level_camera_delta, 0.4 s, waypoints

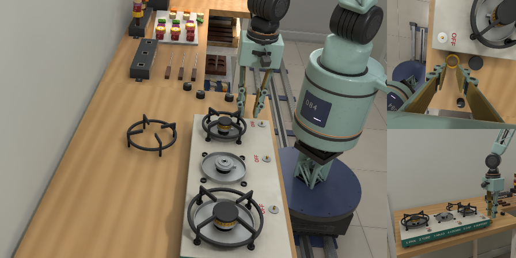R 224 684 1068, 0 100 0, -100 0 6, 30. Base. Camera 743, 4 59 81, 100 -7 0

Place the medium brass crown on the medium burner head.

R499497483501500500531 B500500500
